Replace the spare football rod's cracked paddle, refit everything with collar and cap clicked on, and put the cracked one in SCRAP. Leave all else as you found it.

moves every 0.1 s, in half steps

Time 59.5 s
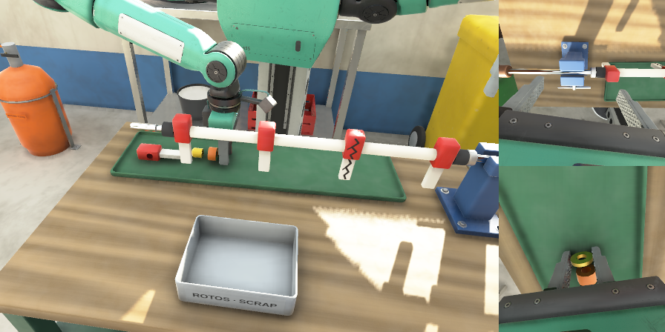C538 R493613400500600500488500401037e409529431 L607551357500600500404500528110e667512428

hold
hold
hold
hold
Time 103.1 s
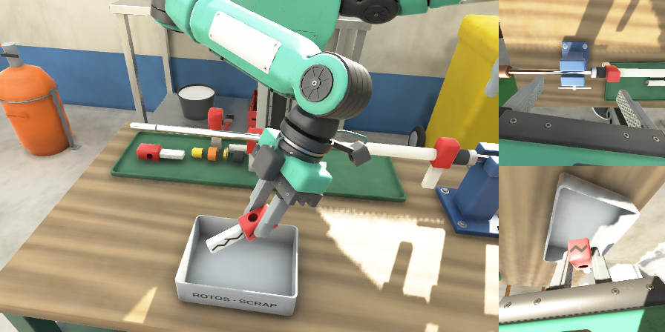C538 R508592330462591483540500409027e472533414 L607551357500600500404500528110e667512428

hold
hold
hold
R500498503
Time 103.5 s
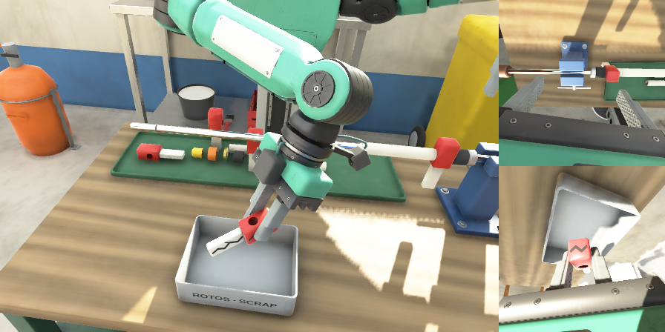C538 R508593330461590483541500409027e473533414 L607551357500600500404500528110e667512428

hold
R499508504
R499528504
R497546503
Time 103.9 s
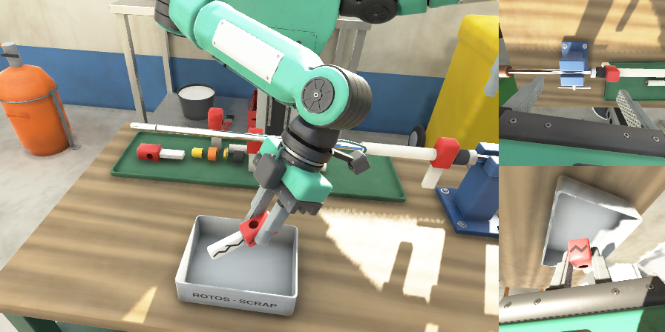C538 R508596330461591483541500409027e473535414 L607551358500600500404500528110e667512428

R499554501
R500550503
R499538504
R497528503
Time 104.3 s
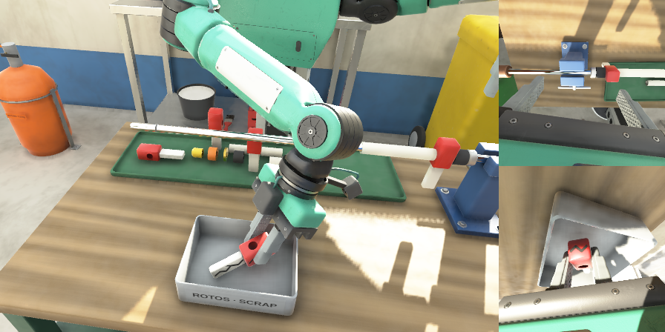C538 R509607330461591483540500409027e475541414 L607551357500600500404500528110e667512428

R497524503
R500520506501498499500
R499516504
hold
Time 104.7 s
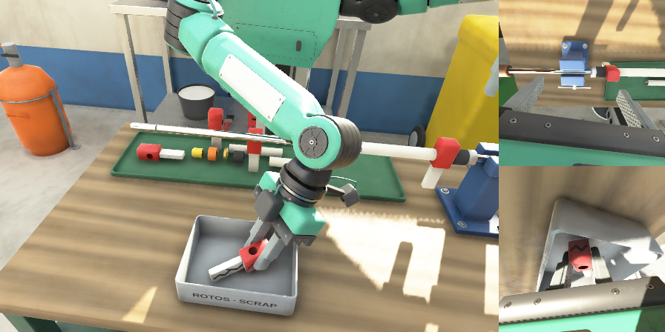C538 R509611330460590482541500409027e476544415 L607551358500600500404500528110e667512428

hold
hold
R497498503500500500500
hold
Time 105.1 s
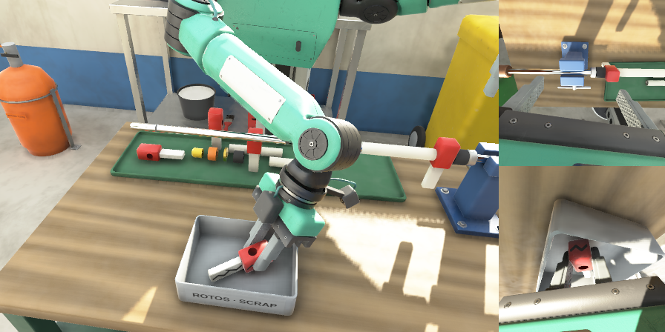C538 R509611330459590482541500409027e477544415 L607551357500600500404500528110e667512428

hold
hold
hold
R499498504500500500515
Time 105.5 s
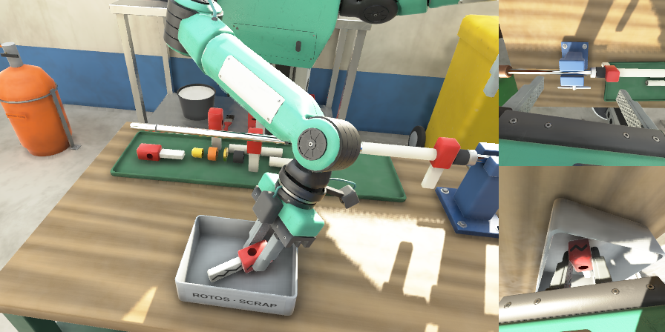C538 R508611330460590482541500409027e476544415 L607551357500600500404500528110e667512428

hold
hold
hold
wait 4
R499496504500500497500
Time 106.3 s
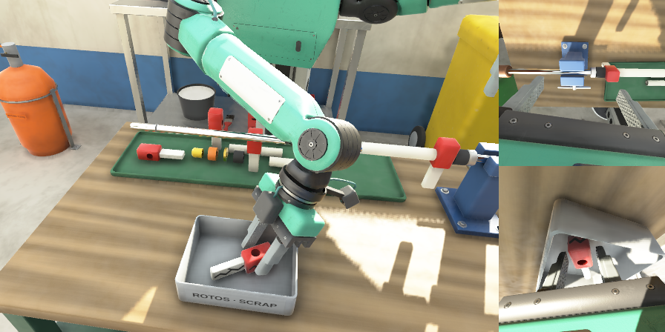C538 R509611330460590482541501409042e476544415 L607551357500600500404500528110e667512428

R500496506500500494500
hold
hold
hold
